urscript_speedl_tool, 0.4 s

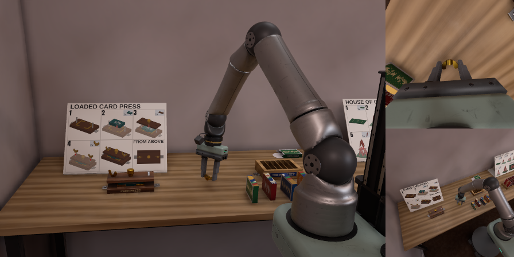R 68 524 1150, -9 99 -12, -82 -1 58, 39. Base. Camera 1334, 0 28 96, 100 -1 0

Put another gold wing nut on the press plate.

speedl(in_tool([0.079, 0.140, -0.065, -0.17, -1.10, -1.41]), a=5)
rq_move(188)
set_base([0.000, 0.000, 0.000])
